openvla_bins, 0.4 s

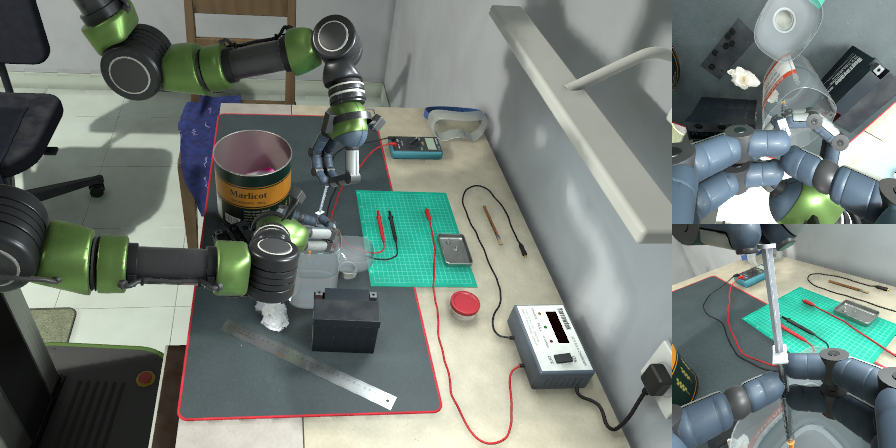R -29 -3 1037, 53 -16 83, 79 46 -41, 0, tips 0 -9 128, 12 8 130, -12 8 130. L -11 -67 1000, -23 85 47, 54 52 -66, 0, tips 0 7 129, 12 -5 130, -12 -7 131. Base. Camera 862, 7 -74 -67

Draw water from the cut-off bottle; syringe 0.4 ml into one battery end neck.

131 104 107 128 128 128 0 128 128 128 128 128 128 128 128 128 130 107 108 128 128 128 0 128 128 128 128 128 128 128 128 128 128 128 128
